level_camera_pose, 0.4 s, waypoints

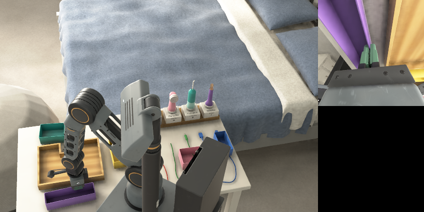R -308 1485 1022, 0 100 0, -28 0 96, 2. Base. Camera 2334, 2 70 72, 100 -3 0
R423871505500600500472500596002 B500500500

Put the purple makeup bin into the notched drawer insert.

R422861506500600500472500596000
